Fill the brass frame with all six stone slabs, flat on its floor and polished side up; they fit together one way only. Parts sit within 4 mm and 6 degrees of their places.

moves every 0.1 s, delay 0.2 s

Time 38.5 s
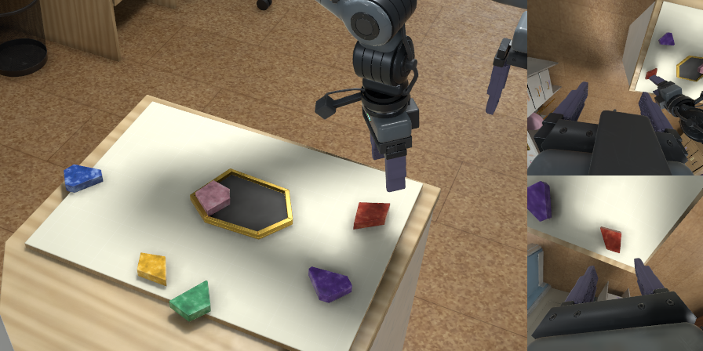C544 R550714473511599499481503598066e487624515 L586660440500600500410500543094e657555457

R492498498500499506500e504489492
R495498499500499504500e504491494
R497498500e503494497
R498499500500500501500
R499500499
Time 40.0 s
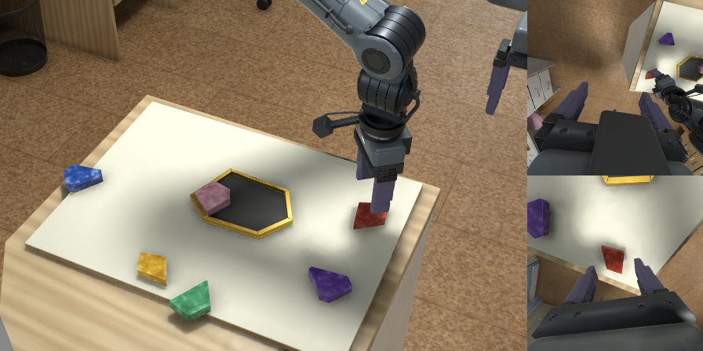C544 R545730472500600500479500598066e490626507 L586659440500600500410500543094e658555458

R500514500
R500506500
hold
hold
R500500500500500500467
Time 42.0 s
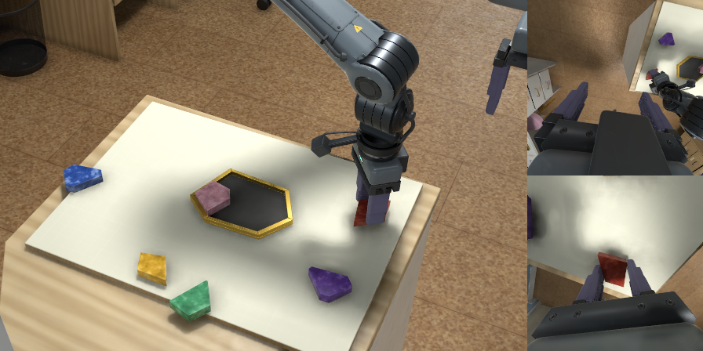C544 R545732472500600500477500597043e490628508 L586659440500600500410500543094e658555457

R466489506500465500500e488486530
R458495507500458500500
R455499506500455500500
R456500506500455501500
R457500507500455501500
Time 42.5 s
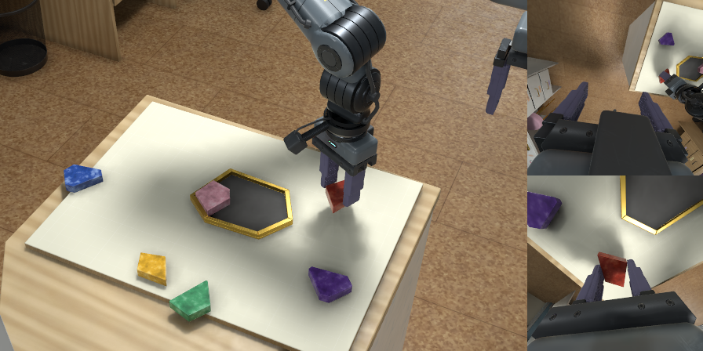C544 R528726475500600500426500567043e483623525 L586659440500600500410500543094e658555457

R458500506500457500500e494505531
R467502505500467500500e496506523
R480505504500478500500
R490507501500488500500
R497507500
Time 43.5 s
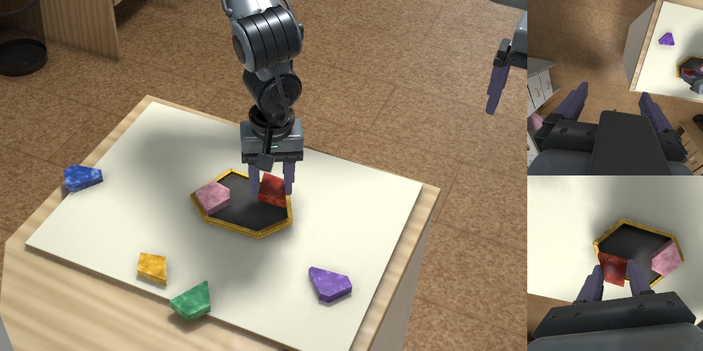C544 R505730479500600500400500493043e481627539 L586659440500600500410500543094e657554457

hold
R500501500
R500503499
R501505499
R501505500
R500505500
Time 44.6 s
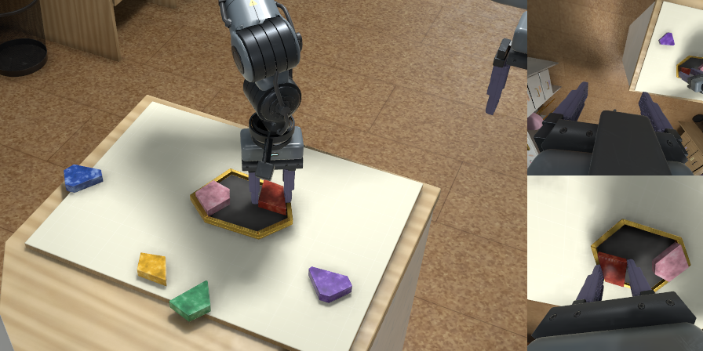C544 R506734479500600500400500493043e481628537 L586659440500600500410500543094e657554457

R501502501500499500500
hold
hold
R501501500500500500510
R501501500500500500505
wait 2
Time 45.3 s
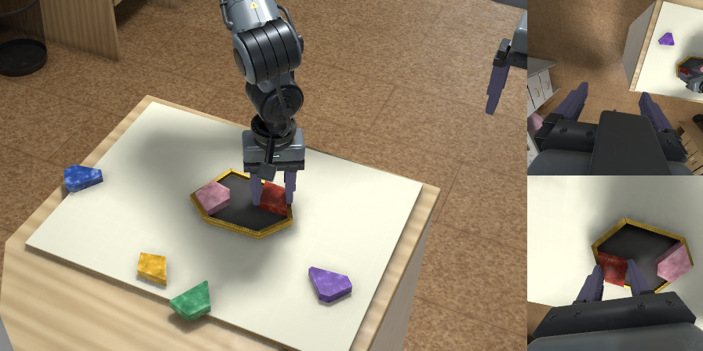C544 R506735479500600500400500493043e481629537 L586659440500600500410500543094e657554457

hold
hold
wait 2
R500498500
R500495500500500500536
R500489499500501500500
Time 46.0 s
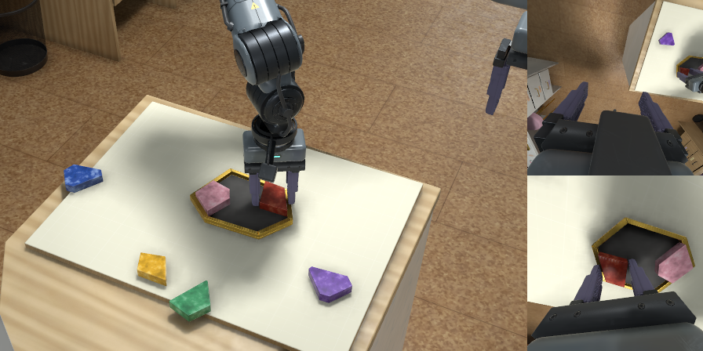C544 R506735479500600500400500493048e481629537 L586659440500600500410500543094e657554457

R502484495500504500500
R508483485500512500500
R514485473500520500500
R519491460500529500500
R524496452500537500500e515499447
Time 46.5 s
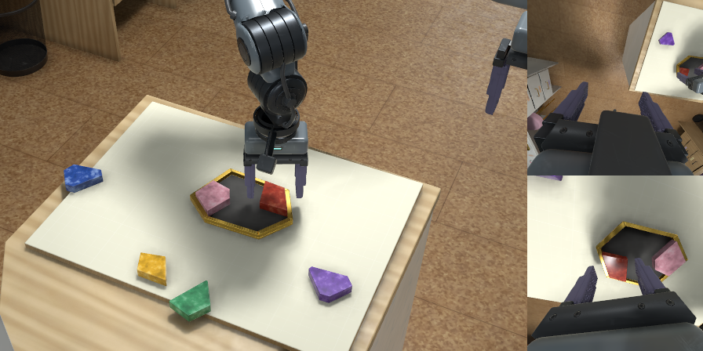C544 R508728474500600500400500506082e482626532 L586659440500600500410500543094e657554457

R526499449500539500500
R525500450500538500500
R523502454500536499500
R521504459500532500500
R514507473500521500500
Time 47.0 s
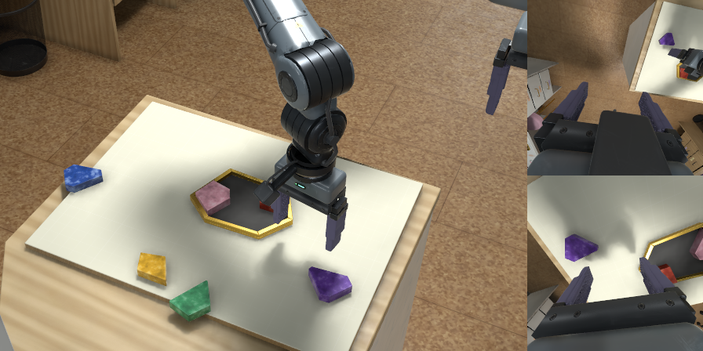C544 R521726448500600500427500569084e491629505 L586659440500600500410500543094e658555457

R507508487499511500500
R501505496
R500502499
R500501499500500500500
hold
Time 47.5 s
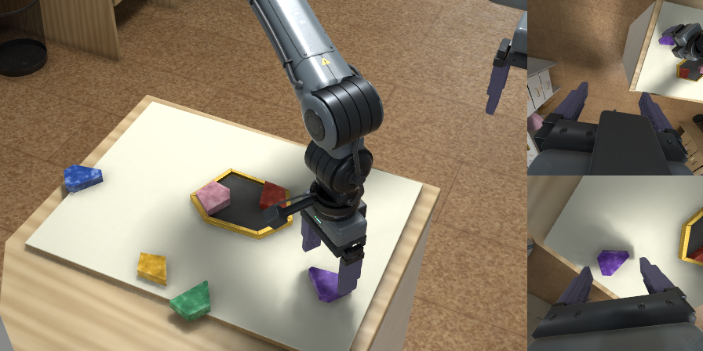C544 R526729437500600500449500586084e496632497 L586659440500600500410500543094e658555457

hold
R500507501
R500514501
R500515501
R499511500
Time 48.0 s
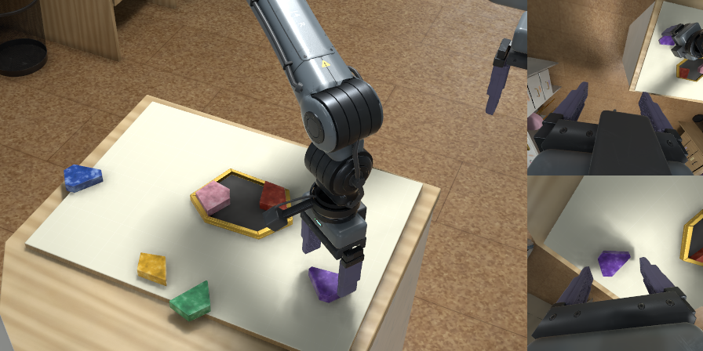C544 R526732437500600500450500586084e497634497 L586659440500600500410500543094e658555457

R499506500
R500502500
hold
R500500500500500500467
hold
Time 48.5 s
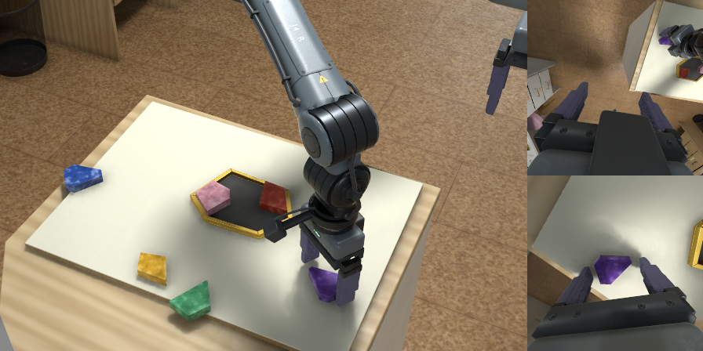C544 R526736437500600500450500586084e497635497 L586659440500600500410500543094e658555457

hold
hold
hold
hold
hold
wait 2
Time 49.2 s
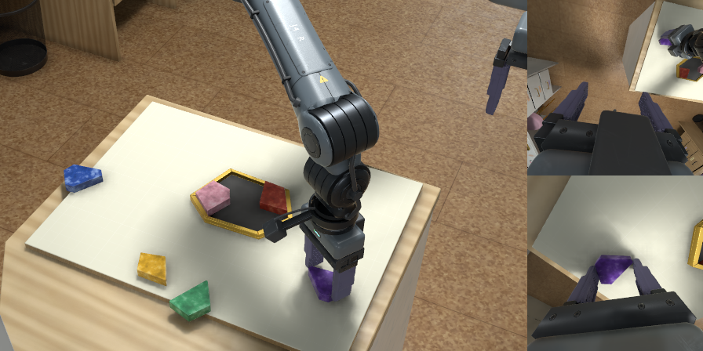C544 R526736437500600500449500586061e497635497 L586659440500600500410500543094e658555457

hold
R500498500
R500495500
R500489500500501500500e499490501
R498483502500504500500
R495482506500512500500
R492484510500521500500
R489489515500532500500
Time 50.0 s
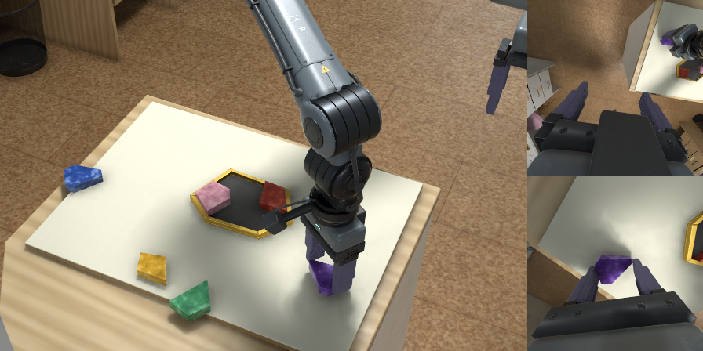C544 R525729438500600500458500591061e495631499 L586659440500600500410500543094e658555457

R486495518500539500500e488494518
R485499520501541500500e489494519 Le500500501
R485499519500541500500e489499521
R486500519500541500500
R486500520500541500500
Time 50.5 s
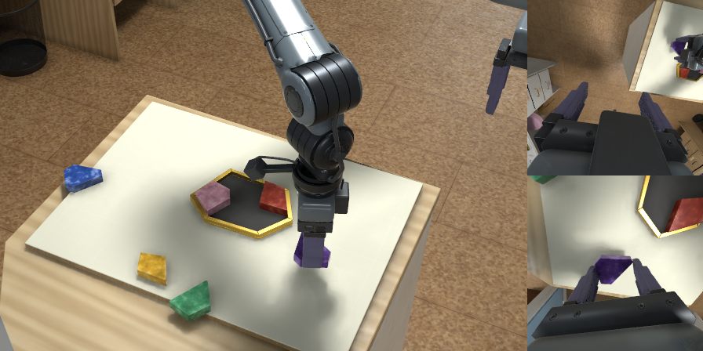C544 R519726447500600500520500598061e489630510 L586659440500600500410500543094e658555458

R485500520500541500500
R485500519500541499500
R486500519501541499500e493496521
R486500519500541500500e494491519 Le500499500
R485500519500541500500e494497522
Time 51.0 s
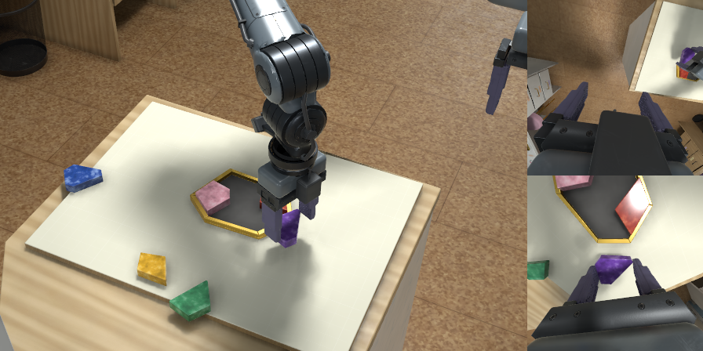C544 R510726459500600500588500547061e484632522 L586659440500600500410500543094e658555458

R486501519500539500500e494502521
R489502514500530500500
R493504509500519500500
R497506504500510500500
R499507501
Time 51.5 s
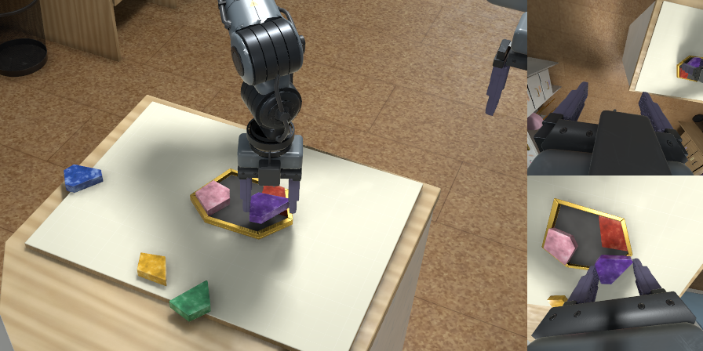C544 R504727468500600500599500489061e482632532 L586659440500600500410500543094e658555458

R500505500
R500502500500500500500
hold
R500500500
hold
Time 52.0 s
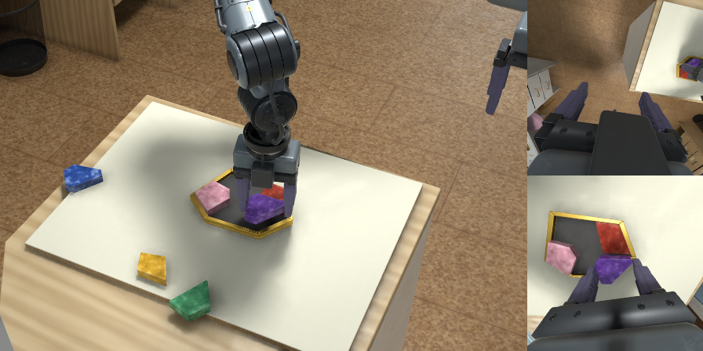C544 R503730468500600500599500483061e482633532 L586659440500600500410500543094e658555458

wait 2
R500502499500501500500
R500504499
R500505499
R500505500
R500505501
R500505500
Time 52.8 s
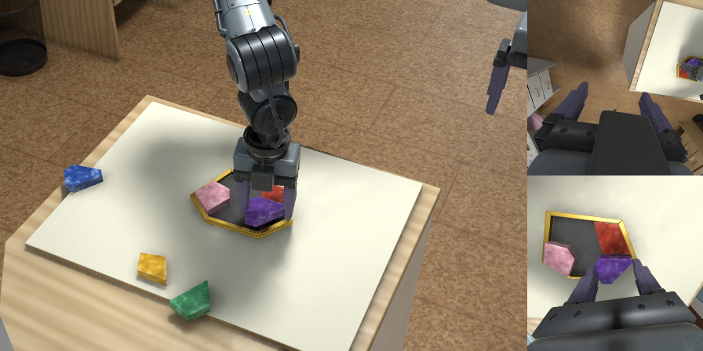C544 R503732468500600500598500482061e482634532 L586659440500600500410500543094e658555458

R501505499500499500500
R502504498
R502503499500499500500
R501502499
hold
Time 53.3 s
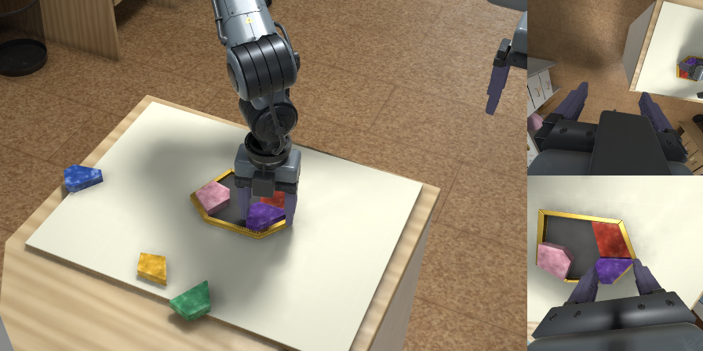C544 R504734468500600500599500483061e482635531 L586659440500600500410500543094e658555458

hold
R501500499500500500510
R501500499500500500505
hold
hold
hold
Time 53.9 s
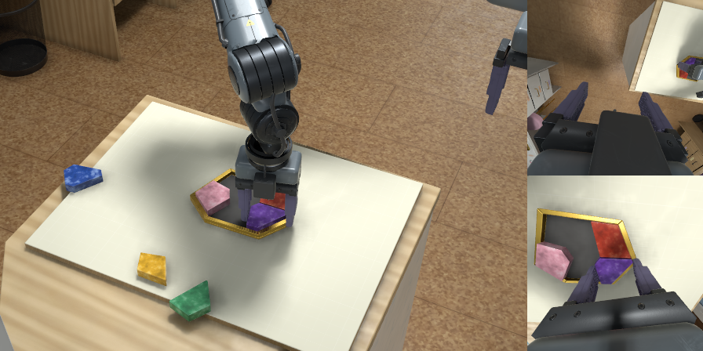C544 R504735468500600500599500484061e482635530 L586659440500600500410500543094e658555458

R500500500
hold
hold
hold
R500499500
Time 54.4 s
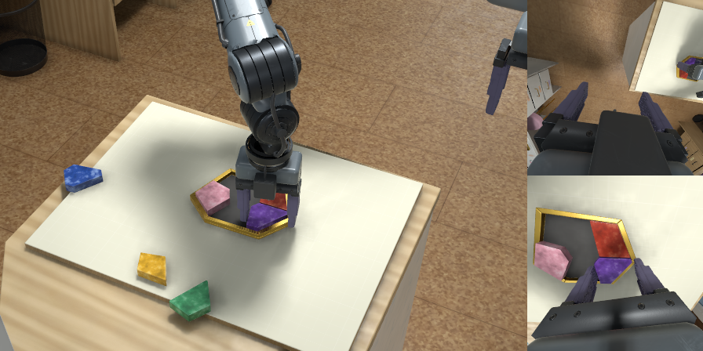C544 R504735468500600500599500484066e482635530 L586659440500600500410500543094e658555458

R500496500
R499489499500501500500
R496484495500503500500
R490483485500508500500
R483485473500514500500
R475490461500520500500e507494469
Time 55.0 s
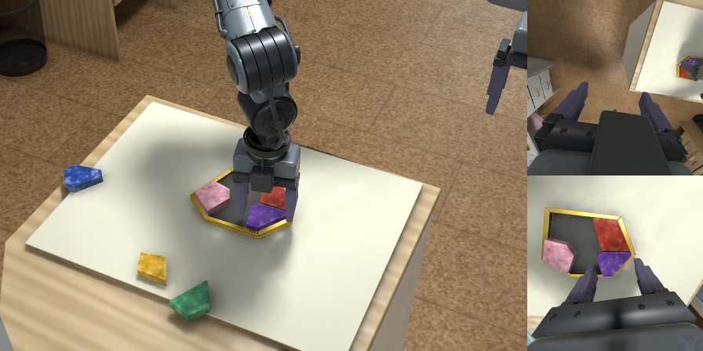C544 R501728463500600500597500475066e482633530 L586659440500600500410500543094e658555458

R469496452500525500500e513491460
R467499449500527500500e517495454
R467500451500526501500e521502453
R470502455500524501500e526506454
R474505460500521500500e531509454
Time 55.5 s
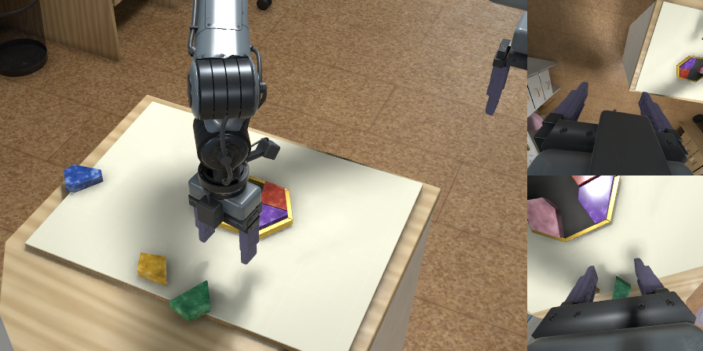C544 R485726439500600500577500437066e490631507 L586659440500600500410500543094e657555458

R482507473500515500500e526508464
R491508486500508501500e517505480
R495506495
R498503499
R499502500
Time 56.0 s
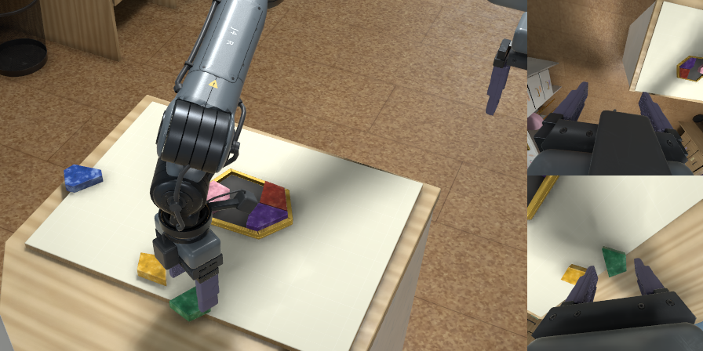C544 R477729426501600501560500420066e502634491 L586659440500600500410500543094e658555458

hold
hold
hold
R500507500499501500500
R501514500
R501515500
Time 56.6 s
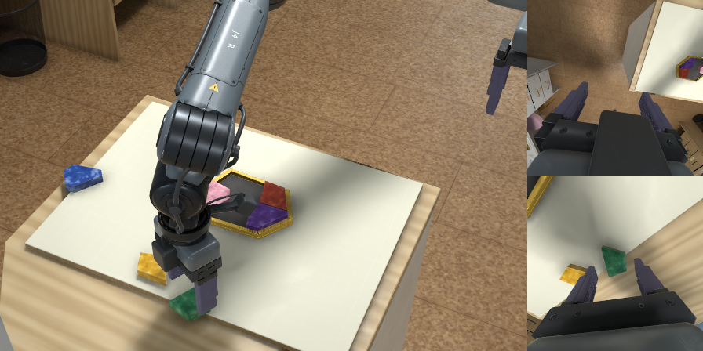C544 R476730426500600500560500420066e501635491 L586659440500600500410500543094e658555458

R500512499
hold
R500502500
hold
R500500500500500500465
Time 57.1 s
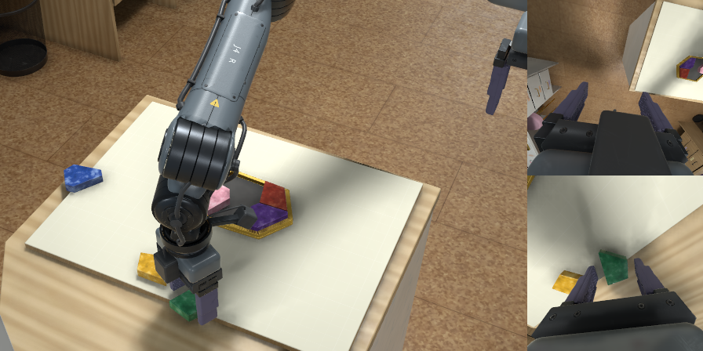C544 R477736426500600500559500420066e503639490 L586659440500600500410500543094e658555458

hold
hold
hold
hold
hold
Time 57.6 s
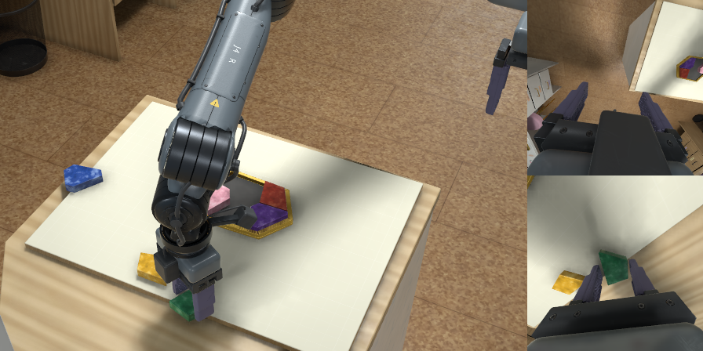C544 R477736426500600500559500420042e503639490 L586659440500600500410500543094e658555458

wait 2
R500498500
R500495500
R500489501500499500500
R501483503500496500500
R502481508500488500500
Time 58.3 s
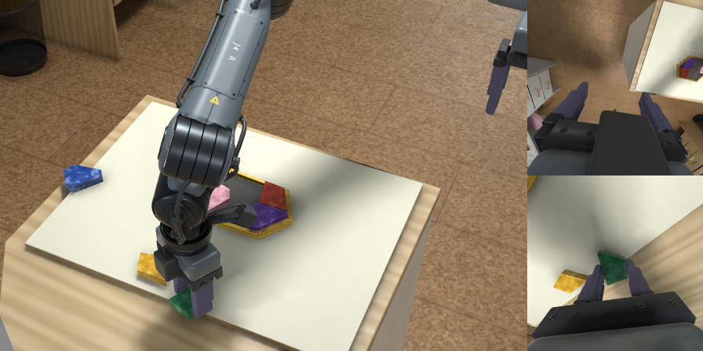C544 R477733427500600500560500420041e502637491 L586659440500600500410500543094e658555458

R504483515501480500500
R506490523501471500500
R508496527500464500500e480484529
R508498529500462500500e484484528
R509499529500462499500e487488526
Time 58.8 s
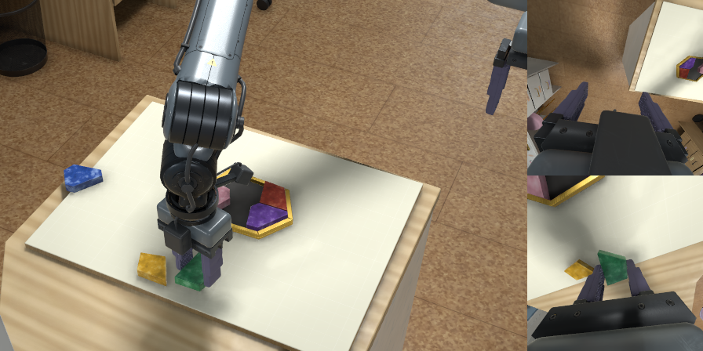C544 R480726438499600500592501461041e492629503 L586659440500600500410500543094e658555458

R509500528500462499500e489490524
R508500528500462500500
R508500529500462500500
R508500528500462500500
R508499528501462500500e492498524
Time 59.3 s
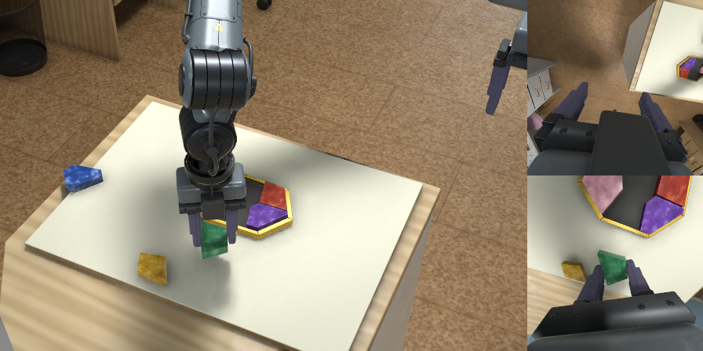C544 R484726452500600500596500527041e486623518 L586659440500600500410500543094e658555458

R508500528501462500500e493500524
R508500528500462500500e494501525
R508501527500464500500e494505526
R506502521500472500500e496506520
R503505513500482500500
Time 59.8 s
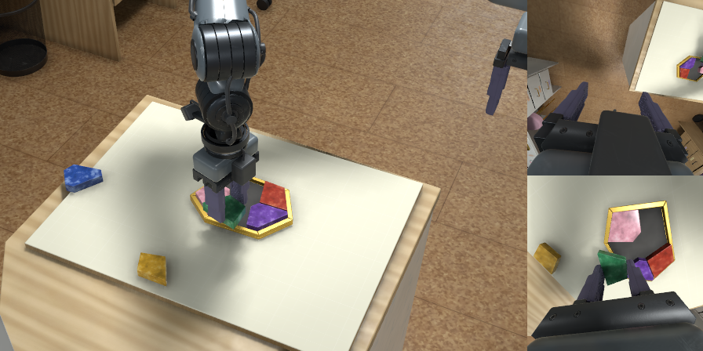C544 R489726469500600500549500587041e482623533 L586659440500600500410500543094e658555458

R501506506500491500500
R501506502
R500505500
hold
R500501500
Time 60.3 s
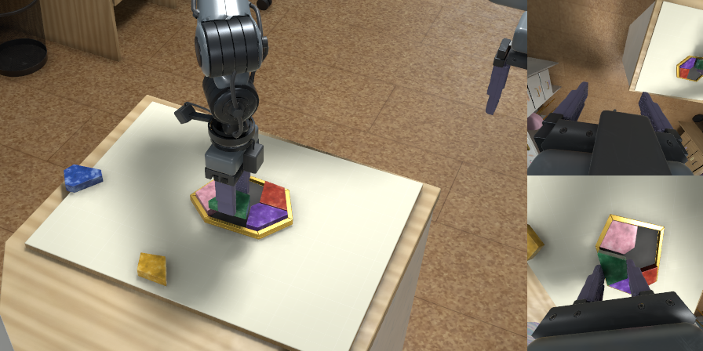C544 R490729471500600500538500592041e481625535 L586659440500600500410500543094e658555458

hold
hold
hold
R500501500
R500503499
R500505499e500507499
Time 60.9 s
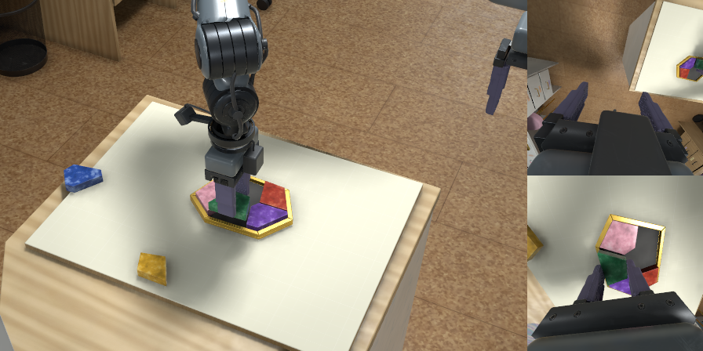C544 R490730471500600500539500592041e481625535 L586659440500600500410500543094e658555458

R500505500e500507500
R499505500e500506500
R499505500
R499505500
R498504499
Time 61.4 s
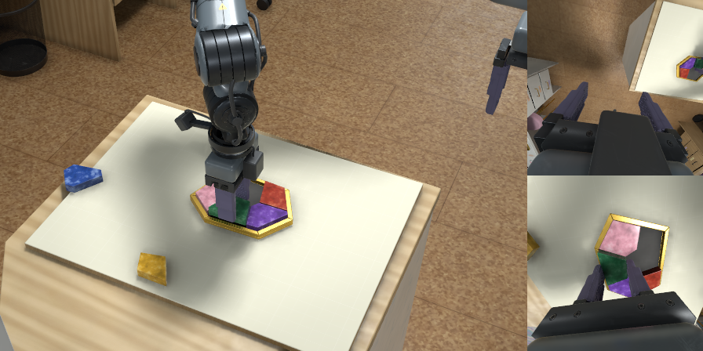C544 R490733471500600500539500592041e481628535 L586659440500600500410500543094e657554457

R498503499
R498502499
R498502500
hold
hold
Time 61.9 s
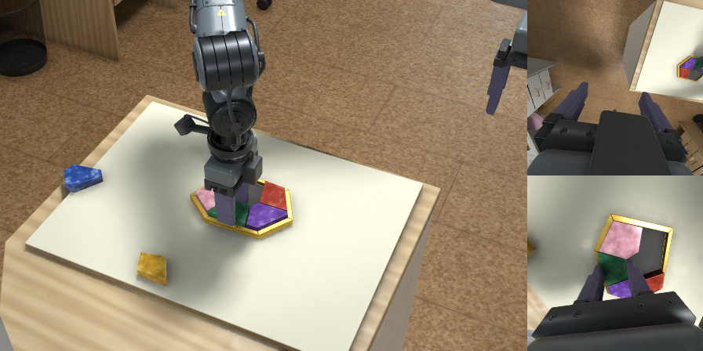C544 R490735471500600500539500592041e481629534 L586659440500600500410500543094e657555457

R500499500500500500500
hold
hold
R499500500
R499500500500500500510
R499500500500500500505
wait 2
R500500500
hold
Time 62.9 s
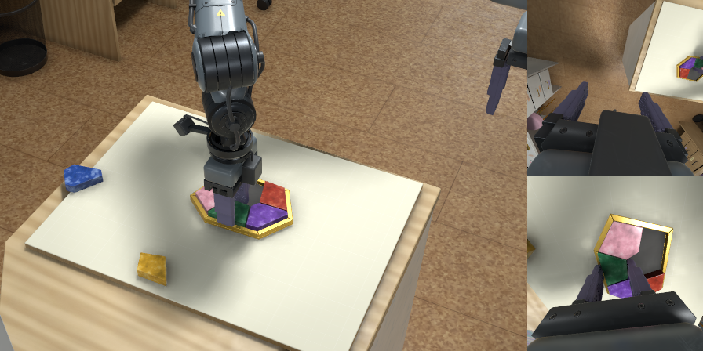C544 R490735471500600500539500592051e481629534 L586659440500600500410500543094e657555457

hold
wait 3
R500499500
R499496499500501500517
R497490498
R494484495
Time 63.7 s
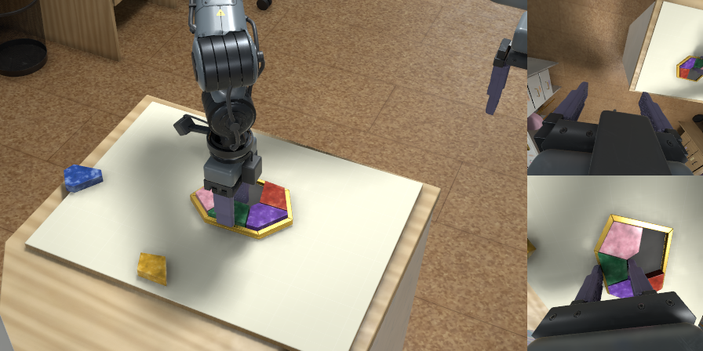C544 R489734471500600500539500592046e481628534 L586659440500600500410500543094e657555457

R486483486
R475485476
R463491464
R454496456500501501500e512497454
R455501456
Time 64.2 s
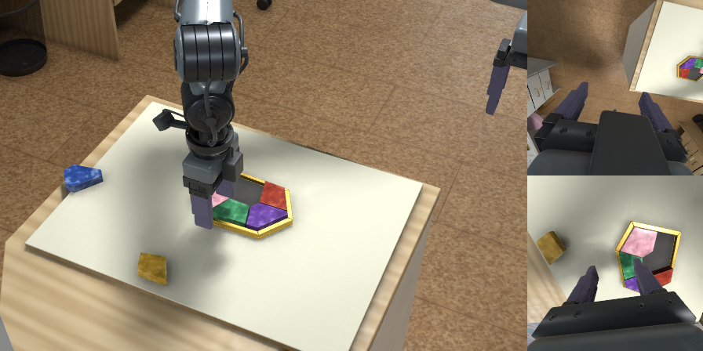C544 R475726458501600500540499592063e483626527 L586659440500600500410500543094e657555458

R460504462
R474507476
R487508487
R495506496
R499503499
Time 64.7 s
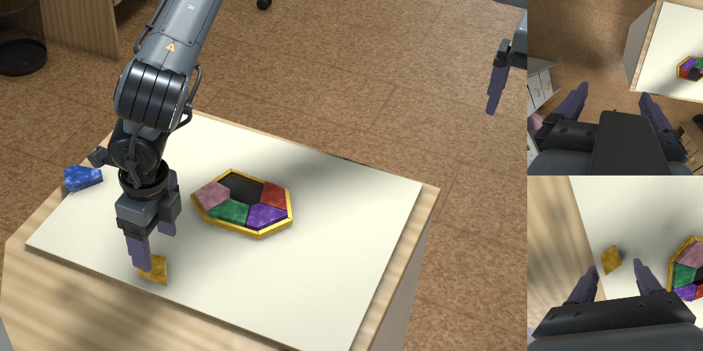C544 R460728444500600500540500591063e492630505 L586659440500600500410500543094e657554457

hold
hold
hold
hold
R499507500
R499515500500501500500
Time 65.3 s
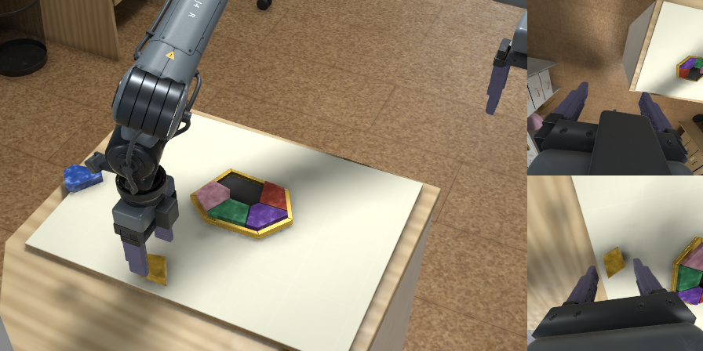C544 R460729444500600500540500592063e492630504 L586659440500600500410500543094e657554457

R500516500
R500511499
R500506499
R500502500
hold
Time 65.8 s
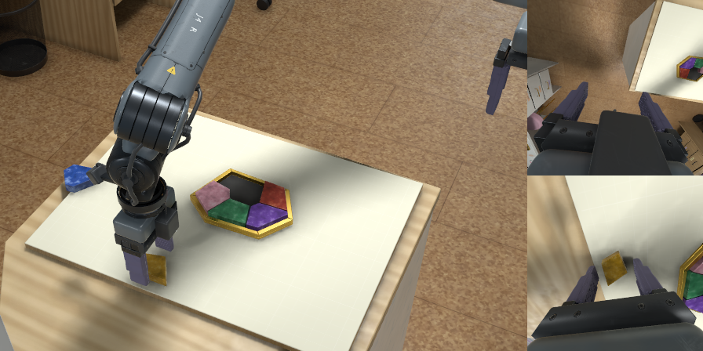C544 R460735443500600500541500591063e493635502 L586659440500600500410500543094e657554457

R500500500500500500467
R500500500
hold
hold
hold
hold
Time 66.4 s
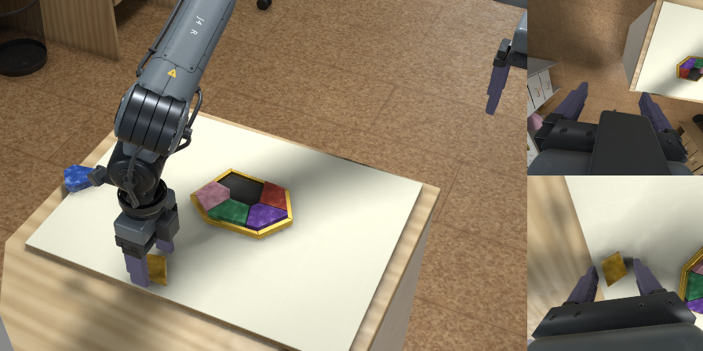C544 R460736444500600500541500591051e493635502 L586659440500600500410500543094e657554457

hold
hold
R500498500
R500495500
R501489501500499500500
R503483505500497500500
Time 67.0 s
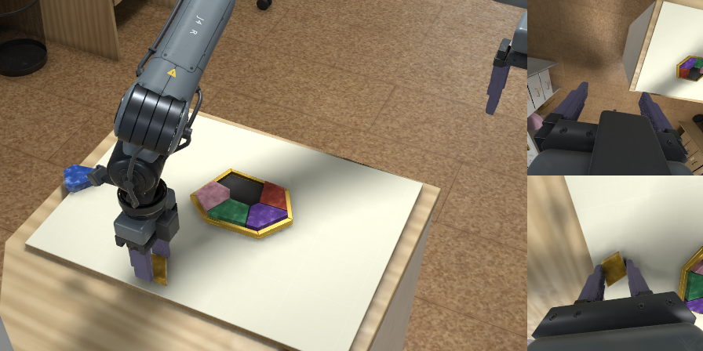C544 R460735444500600500541500591040e493634503 L586659440500600500410500543094e657554457

R509481515500491500500
R516484527500484499500
R524490540500476499500
R530495549500471500500e483483553
R533499552500469500500e487489554
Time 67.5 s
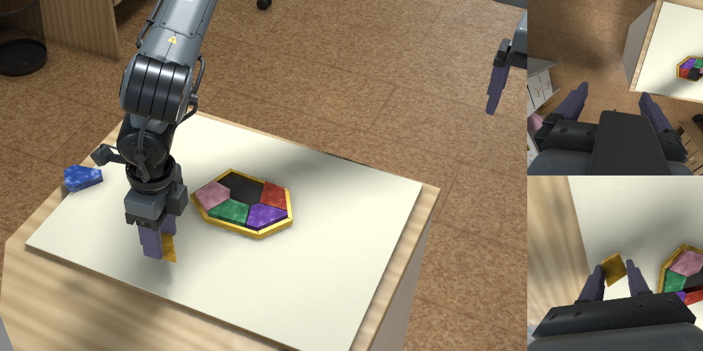C544 R465727452500600500523500597040e485626520 L586659440500600500410500543094e657554457

R534500550501469499500e490503553
R533501551501469499500
R530501548501471499500
R522503536500478500500
R515504523500486500500
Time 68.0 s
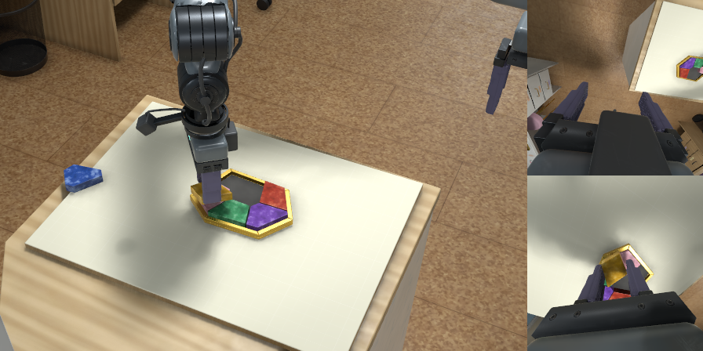C544 R483726481500600500464500593040e480625549 L586659440500600500410500543094e657554457

R507506511501493499500
R502507504501497499500
R500505501500499500500
R500503500e499506502
Re501504500
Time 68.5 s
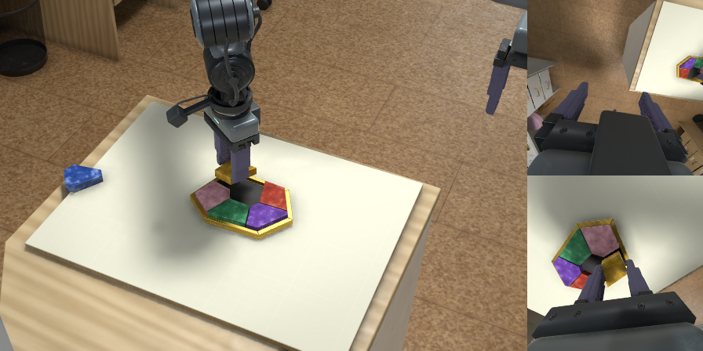C544 R489729490500600500447500585040e481627554 L586659440500600500410500543094e657554457

hold
hold
hold
R500500500
R500502500
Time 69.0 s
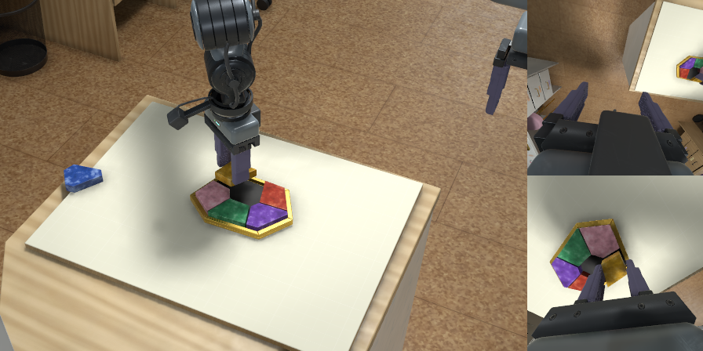C544 R489730490500600500447500585040e481628555 L586659440500600500410500543094e657554457

R500504500
R501505500
R501506500
R500506500
R499505500
R498504501500499500500
